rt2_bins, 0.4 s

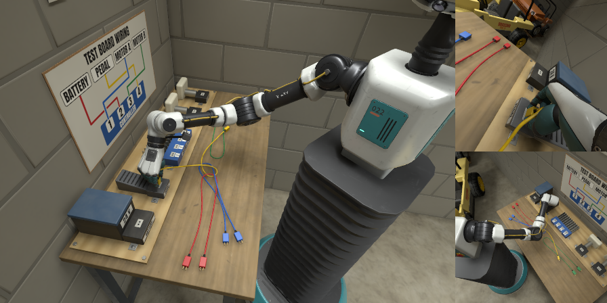R 483 -462 63, -1 -1 -100, 79 61 -1, 5, tips 13 33 124, 16 60 125, 6 45 62, -10 43 56, -22 42 51. Base. Camera 700 128 782, -50 -54 -68, -77 64 6

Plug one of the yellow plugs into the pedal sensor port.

0 128 128 125 128 128 129 255 128 128 128 128 128 128 128 128 128 128 128 128 128 128 128 128 128 128
